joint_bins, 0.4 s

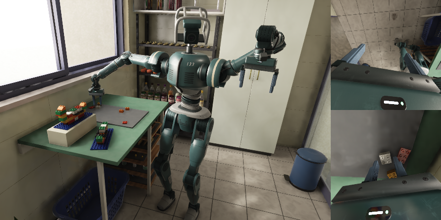R joints 68 100 -109 65 -67 57 -75, 191 -721 56, 0 0 -100, 55 -83 0, 41. L joints 10 128 -1 93 128 -97 2, 333 479 451, 0 0 -100, 0 -100 0, 110. Torso joints 462. Base. Camera 1264 641 679, -78 -51 -37, -56 83 4

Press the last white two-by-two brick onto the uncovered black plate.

127 124 123 124 134 123 127 95 128 128 128 128 128 128 128 255 128 128 128 128
